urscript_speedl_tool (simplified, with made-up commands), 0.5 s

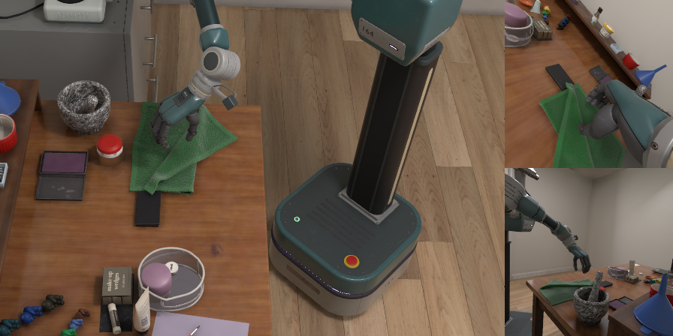R -81 1448 1301, -3 100 -5, -90 -5 -43, 46, tips 14 16 124, 21 77 125, 4 77 125, -13 78 121, -28 79 109. Camera 1547, 5 76 64, 100 -7 0

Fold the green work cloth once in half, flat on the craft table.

speedl(in_tool([-0.076, -0.199, 0.024, -0.07, 0.03, 0.67]), a=5)
rq_move(134)
set_thumb([0.000, 0.000, 0.000])
set_index([0.000, 0.000, 0.000])
set_middle([0.000, 0.000, 0.000])
set_ring([0.000, 0.000, 0.000])
set_little([0.000, 0.000, 0.000])
